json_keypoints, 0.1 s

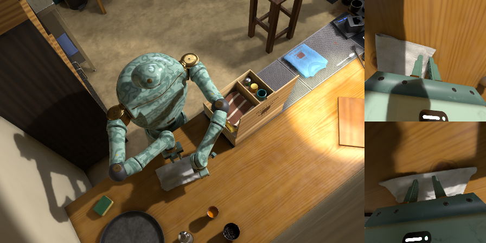R 399 -127 45, 18 -4 -98, 24 97 0, 34. L 546 -59 27, -1 1 -100, 96 -26 -1, 15. Base. Camera 1007 -248 1650, -43 16 -89, 60 79 -15
{"right": {"points": [377.3, -122.1, 162.4, 392.9, -153.5, 44.5, 406.1, -100.9, 44.7]}, "left": {"points": [547.0, -60.0, 147.2, 562.6, -63.8, 27.0, 529.2, -54.6, 27.4]}, "base": [0.0, 0.0, 0.000]}

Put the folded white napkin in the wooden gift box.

{"right": {"points": [377.1, -122.1, 162.5, 392.7, -153.5, 44.6, 405.9, -100.9, 44.8]}, "left": {"points": [547.3, -58.9, 156.6, 564.0, -63.8, 36.6, 530.6, -54.4, 36.6]}, "base": [-0.1, 0.0, 0.000]}
